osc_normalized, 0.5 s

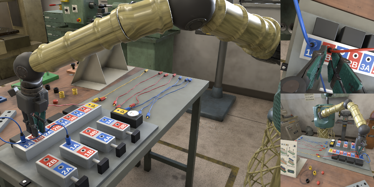R 874 -599 98, 6 -17 -98, -95 -31 0, 14. Camera 1036 171 548, -57 -71 -42, -77 63 -1

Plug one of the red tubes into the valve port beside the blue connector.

[-0.002, 0.006, -0.085, 0.000, 0.000, 0.000, 1.00]
